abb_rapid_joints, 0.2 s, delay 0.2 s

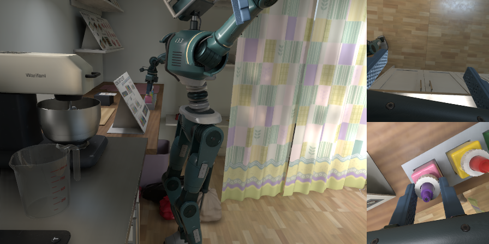R joints 82 140 -109 129 -104 58 23, 121 -528 971, 14 -8 -99, -53 -85 -1, 32. L joints 27 141 -27 80 -63 116 -59, 143 608 1383, -29 13 -95, 42 91 0, 110. Torso joints 495. Base. Camera 533 1240 1321, -34 -89 -30, -94 34 5
T_ROB_R: MoveAbsJ [81.5,140.2,-109.0,128.7,-104.2,58.1,23.4], vmax, fine, tool0;
T_ROB_R: g_MoveTo 32.4;
T_ROB_L: MoveAbsJ [27.1,141.0,-27.3,80.1,-63.4,115.7,-59.0], vmax, fine, tool0;
T_ROB_L: g_MoveTo 110.0;
Set_torso [495.3];
Set_base [0.0,0.0,0.0];

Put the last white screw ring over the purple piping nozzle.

T_ROB_R: MoveAbsJ [80.9,139.7,-108.7,127.9,-102.6,57.7,19.1], vmax, fine, tool0;
T_ROB_R: g_MoveTo 42.4;
T_ROB_L: MoveAbsJ [27.0,141.0,-27.2,80.1,-63.4,115.8,-59.0], vmax, fine, tool0;
